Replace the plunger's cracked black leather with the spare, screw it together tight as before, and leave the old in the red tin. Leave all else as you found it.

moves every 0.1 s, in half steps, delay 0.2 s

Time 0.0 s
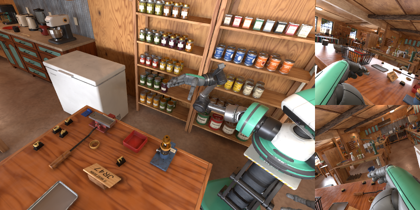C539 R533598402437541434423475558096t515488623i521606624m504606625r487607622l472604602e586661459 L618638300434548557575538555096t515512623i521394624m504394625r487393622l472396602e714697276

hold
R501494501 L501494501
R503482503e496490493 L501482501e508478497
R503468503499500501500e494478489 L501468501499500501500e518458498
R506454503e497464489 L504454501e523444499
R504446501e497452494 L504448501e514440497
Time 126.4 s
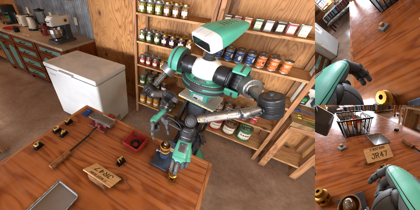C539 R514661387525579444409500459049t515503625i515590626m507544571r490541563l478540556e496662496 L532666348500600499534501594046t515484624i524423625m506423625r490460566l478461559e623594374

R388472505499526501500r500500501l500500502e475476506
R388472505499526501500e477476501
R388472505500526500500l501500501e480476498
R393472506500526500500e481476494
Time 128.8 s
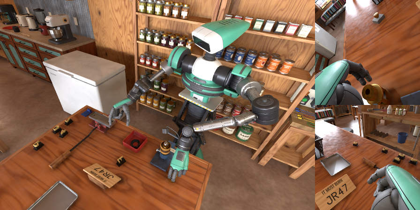C539 R460645391500578438400500501048t515503625i515590626m507543574r490541566l479540559e487651495 L532681348500600500534500594046t515484624i524423625m506423625r490460566l478461559e620600373

Lt500494500i500505500m500505500
Lt500489500i500511500m500510500
Lt500488500i500512500m500511500
Lt500489500i500512500m500511500
Lt500491500i500505500m500506500
Lt500497499i499501499m500501499
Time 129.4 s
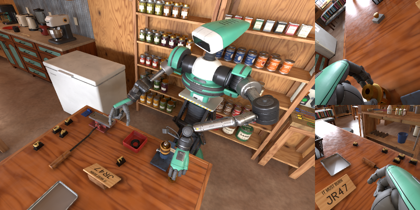C539 R460645391500578438400500501048t515503625i515590626m507543574r490541566l479540559e487651495 L532681348500600500534500594025t515473624i524434625m506433625r490460566l478461559e620600373

Lt501488496i498505498m500504498r500500498l501500498
Lt502479493i498510497m500509496r500500497
L500496500t502477492i498512497m500511496r500500497l501500497
L500490500t502477492i498513496m500512495r500500497
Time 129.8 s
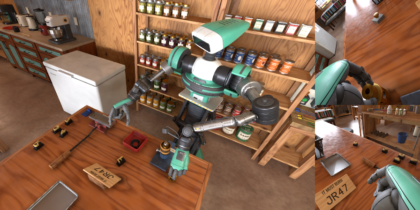C539 R460645391500578438400500501048t515503625i515590626m507543574r490541566l479540559e487651495 L532681348500600500534500594022t515472624i524435625m506434625r490460565l479461558e620600373

L500478500500496500500r500500497l500500498
L500462503500494500500r500500497l500500498
L500452511500484500500r500500497l500500498
L499444521499470501500
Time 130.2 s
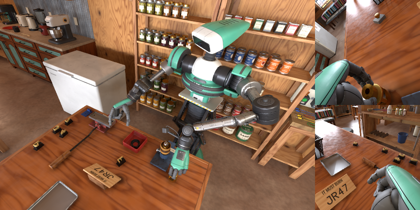C539 R460645391500578438400500501048t515503625i515590626m507543574r490541566l479540559e487651495 L532679348500600500533500595021t515471624i523436625m506435625r490460561l479460555e620599373

L498442531500454500500r500499497l500499498e469470510
L500444538500440500500e452472513
L501446542500432500500e447474516
L502448545500430500500r499499499l500499499e443482517
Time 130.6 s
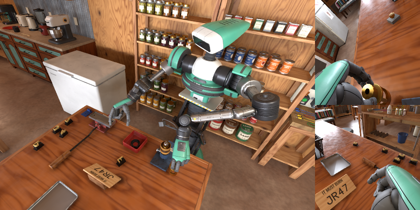C539 R460645391500578438400500501048t515503625i515590626m507543574r490541566l479540559e487651495 L532668352500600500510500600021t515471624i523436625m506435625r490459558l479460553e618595374

L502448545501428499500e443484520
L503448547501428499500e444486522
L503448547501428499500i499513496r500498499l500499499e446480526
L503446547501428499500e446462534
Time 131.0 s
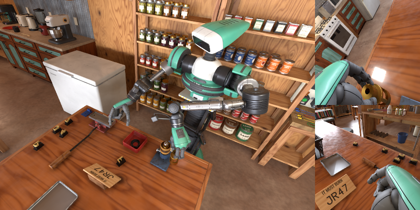C539 R460645391500578438400500501048t515503625i515590626m507543574r490541566l479540559e487651495 L532658361500600500462500592021t515471624i523436625m506435625r490458557l478459552e607591377

L502450545500428500500e446448543
L502454545500428500500e452442548
L503462544501430501500e460460540
L501472540501436501500e470484526
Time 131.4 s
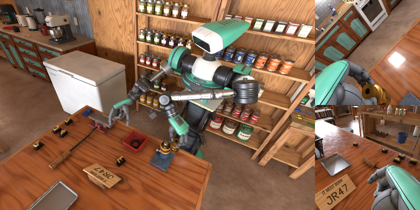C539 R460645391500578438400500501048t515503625i515590626m507543574r490541566l479540559e487651495 L533650369500600500426500568020t515471624i525437625m507435625r490457556l478458551e597584384

L501484531501448499500e478502515
L502494521501464499500
L503496511500480500500
L502496504500492500500
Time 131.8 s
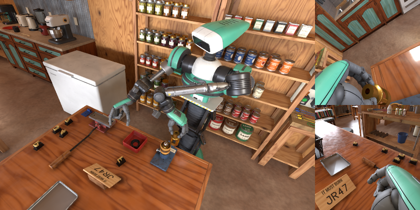C539 R460645391500578438400500501048t515503625i515590626m507543574r490541566l479540559e487651495 L533644377500600500404500527020t515471624i525437625m507435625r490457556l478458551e590580390

R501498501 L501496501
hold
hold
L494496503
L486498503
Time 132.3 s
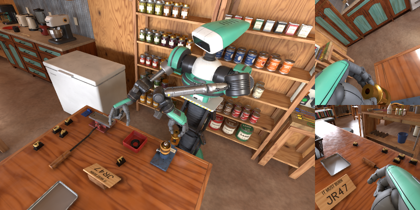C539 R460645391500578438400500501048t515503625i515590626m507543574r490541566l479540559e487651495 L533644378500600500402500521020t515471624i525437625m507435625r490457556l478458551e589580390

L473498505499500501500
L465500505497500503500
L462502506497500503500
L465506505497500503500
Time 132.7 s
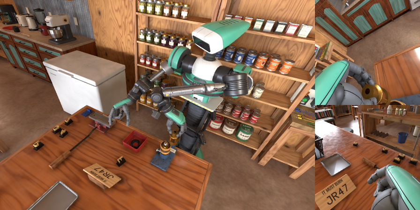C539 R460645391500578438400500501048t515503625i515590626m507543574r490541566l479540559e487651495 L531645378500600500402500522020t515471624i525437625m507435625r490457556l478458551e587581391

L475512504
L486518503
L496522502499500501500
L500524500
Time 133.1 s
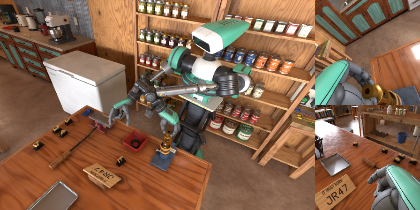C539 R460645391500578438400500501048t515503625i515590626m507543574r490541566l479540559e487651495 L523646379499600498402499521020t515471624i525437625m507435625r490457556l478458551e581585395

L501522501t503477492i497512496m499512495
L501518501
L501514501
L500512500
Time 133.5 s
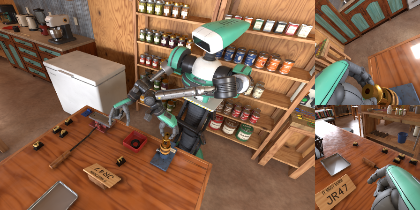C539 R460645391500578438400500501048t515503625i515590626m507543574r490541566l479540559e487651495 L523652379498600498402499521020t515471624i525437625m507435625r490457556l478458551e580587394

L500508500
hold
L501500501
hold
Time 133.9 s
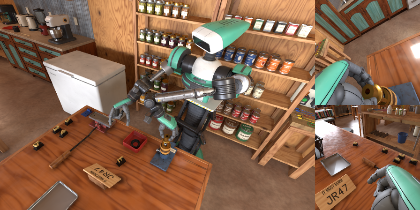C539 R460645391500578438400500501048t515503625i515590626m507543574r490541566l479540559e487651495 L523655379498600498402499521020t516471624i524436625m506435625r490457556l478458551e579589394

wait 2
L499500501500546500500t504467486i497517494m499516494e514476497
L499500501500590500500t504463483i497519493m499518493
L499498501500616500500m500518492e550448481
L499498501500618500500
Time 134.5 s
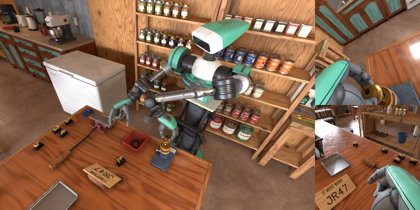C539 R460645391500578438400500501048t515503625i515590626m507543574r490541566l479540559e487651495 L523655379498600498405499531020t517471624i523436625m506435624r490457556l478458551e580587394

L499500501500618500500t502464483e574474462
L499498501499616501500
L499498501499616501500
L499498501499616501500
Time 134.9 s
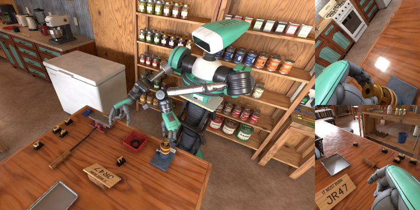C539 R460645391500578438400500501048t515503625i515590626m507543574r490541566l479540559e487651495 L523655380498600500457499590019t518470624i524436625m507436625r490457556l478458551e592579388

L500498503500616500500e598504466
L500498503499616499500t501464483
L500498503499616499500e591520476
L501498501500612500500
